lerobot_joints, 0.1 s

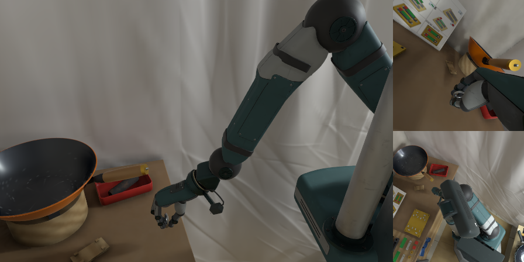R joints -82 34 124 -22 0, 123 528 855, 2 14 -99, 15 98 14, 4, tips 15 38 125, 24 56 126, 6 57 125. Torso joints 611. Base. Camera -425 505 1468, 85 -8 -52, -9 -100 1
{"j1.pos": -81.6, "j2.pos": 33.9, "j3.pos": 123.6, "j4.pos": -22.4, "j5.pos": 0.4, "grip.pos": 4, "thumb_x.pos": 15.2, "thumb_y.pos": 37.5, "thumb_z.pos": 124.5, "index_x.pos": 23.8, "index_y.pos": 56.5, "index_z.pos": 125.9, "middle_x.pos": 6.3, "middle_y.pos": 56.8, "middle_z.pos": 125.3, "t1.pos": 610.8, "forward.pos": 0.0, "left.pos": 0.0, "turn_left.pos": 0.0}

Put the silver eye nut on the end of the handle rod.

{"j1.pos": -80.4, "j2.pos": 31.3, "j3.pos": 131.9, "j4.pos": -43.6, "j5.pos": 1.0, "grip.pos": 0, "thumb_x.pos": 16.1, "thumb_y.pos": 49.1, "thumb_z.pos": 120.9, "index_x.pos": 23.2, "index_y.pos": 50.9, "index_z.pos": 123.5, "middle_x.pos": 6.1, "middle_y.pos": 51.8, "middle_z.pos": 122.9, "t1.pos": 610.7, "forward.pos": 0.1, "left.pos": 0.0, "turn_left.pos": 0.0}
